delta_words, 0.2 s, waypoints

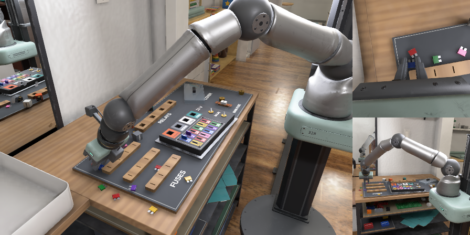R -221 492 603, -41 87 28, 56 0 83, 17. Base. Camera 521, 0 49 87, 100 0 0

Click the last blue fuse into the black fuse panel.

R left 3 up 13 away 7 cw 1 close 17 B500500500
